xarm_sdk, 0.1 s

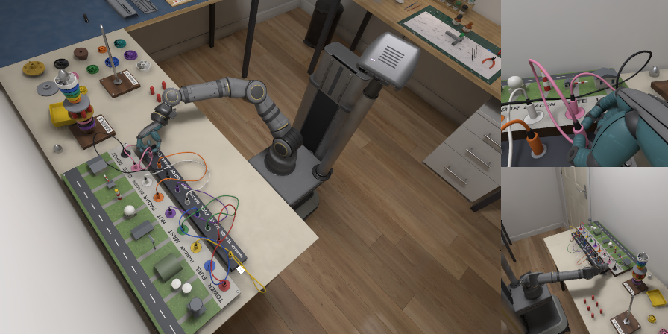R 572 -212 45, 32 71 -62, 92 -39 3, 2, tips 15 27 90, 16 48 92, 5 37 55. Base. Camera 805 411 987, -43 -33 -84, -75 65 13
arm.set_servo_cartesian([572.3, -212.4, 44.9, 177.7, -51.3, 68.6])
arm.set_gripper_position(23)
arm.move_thumb(14.7, 27.4, 90.1)
arm.move_index(15.8, 47.9, 91.7)
arm.move_middle(5.4, 36.5, 54.8)
base.move(0.0, 0.0, 0.0)

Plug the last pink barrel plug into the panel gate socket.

arm.set_servo_cartesian([572.1, -212.1, 44.6, 177.7, -51.3, 68.6])
arm.set_gripper_position(6)
arm.move_thumb(15.9, 34.4, 87.1)
arm.move_index(17.0, 40.9, 87.7)
arm.move_middle(5.4, 36.4, 54.9)
